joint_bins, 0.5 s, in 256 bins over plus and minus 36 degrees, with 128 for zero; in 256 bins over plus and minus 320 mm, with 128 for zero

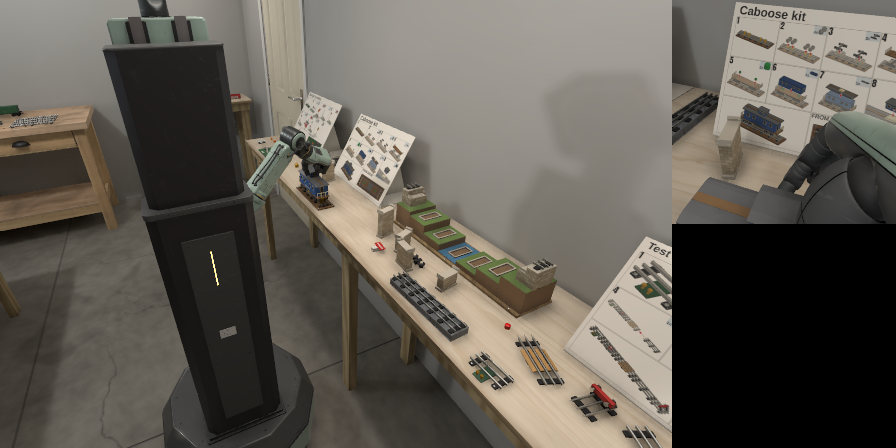R joints 77 7 126 15 -89 29, 293 -478 119, 51 0 -86, 0 -100 0, 18, tips 20 29 148, 20 79 150, 8 54 76, -13 51 67. Torso joints 634. Base. Camera -1053 45 692, 79 -36 -50, -42 -91 -1

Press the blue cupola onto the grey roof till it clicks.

128 127 126 128 131 127 43 128 123 129 128 132 129 128 128 128 128 128 128 128 128 128 128
